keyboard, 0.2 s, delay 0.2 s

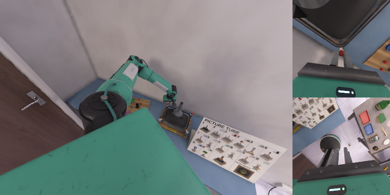R 491 303 -125, 1 100 0, 65 0 -76, 18. L 208 743 606, 0 99 16, -100 0 -1, 16. Base. Head 59 47. Camera 842, 0 73 68, 100 0 0

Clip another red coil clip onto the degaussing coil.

L> a1 r1 z10
